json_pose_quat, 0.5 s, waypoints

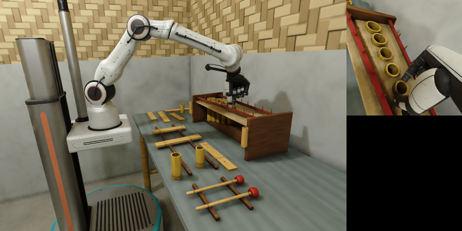R 717 -146 172, 0 1 -100, 76 65 1, 20, tips 21 39 176, 22 95 178, 9 64 89, -15 60 80, -31 60 72. Base. Camera 111 -1031 434, 28 91 -29, 95 -31 -4
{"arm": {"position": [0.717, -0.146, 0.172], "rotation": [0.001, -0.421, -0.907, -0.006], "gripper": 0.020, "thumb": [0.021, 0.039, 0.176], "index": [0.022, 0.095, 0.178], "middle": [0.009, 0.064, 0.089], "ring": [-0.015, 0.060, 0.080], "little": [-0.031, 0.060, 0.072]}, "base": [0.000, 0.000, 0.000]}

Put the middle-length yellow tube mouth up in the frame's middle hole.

{"arm": {"gripper": 0.026, "thumb": [0.021, 0.034, 0.176], "index": [0.022, 0.100, 0.178], "little": [-0.031, 0.059, 0.072]}}
